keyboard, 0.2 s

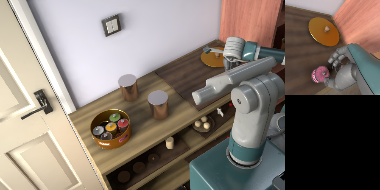R 273 808 942, -1 100 0, 29 0 96, 36, tips 15 21 125, 24 72 125, 6 71 125, -10 40 66, -21 40 59. Base. Camera 900, -10 69 72, 99 14 0

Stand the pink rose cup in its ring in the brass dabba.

> a2 f11 s2 x9 thumb 0 1 0 index 0 -2 0 middle 0 -2 0
